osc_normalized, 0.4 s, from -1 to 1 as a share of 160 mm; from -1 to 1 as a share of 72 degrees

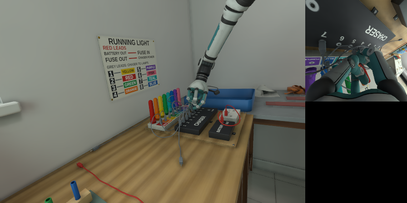R 593 -215 73, 18 50 -85, 37 77 53, 23, tips 0 31 92, 11 -1 142, 10 -6 122, 7 -15 110, -11 -1 143. Base. Camera 308 489 319, 59 -77 -24, -80 -58 -13

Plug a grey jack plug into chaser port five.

[0.001, 0.000, 0.059, 0.000, 0.000, 0.000, 0.70, 0.000, 0.000, 0.000, 0.000, 0.000, 0.000, 0.000, 0.000, 0.000, 0.000, 0.000, 0.000, 0.000, 0.000, 0.000, 0.000, 0.000, 0.000]
